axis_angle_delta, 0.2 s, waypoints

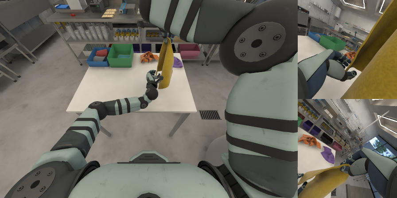R 631 -86 1170, 23 -11 -97, 88 -40 26, 0, tips 12 31 105, 20 39 105, 5 41 107, -11 38 103. L 645 -52 949, 74 -61 -26, -65 -76 -5, 26, tips 13 -20 104, 17 -58 105, 3 -59 105, -10 -59 102. Base. Head 0 56. Camera 126 0 1411, 56 0 -83, 0 -100 0

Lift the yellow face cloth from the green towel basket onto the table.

right position: 0.0 0.0 0.0; thumb: 0.2 1.9 -0.7; index: -0.4 -1.1 -0.4; middle: -0.1 -0.8 -0.4; ring: 0.0 0.1 -0.1
left position: 0.0 0.0 0.0; gripper: 1.9; thumb: 0.0 -0.4 0.0; index: 0.0 0.5 0.0; middle: 0.0 0.4 0.0; ring: 0.0 0.5 0.0
base: 0.0 0.0 0.0
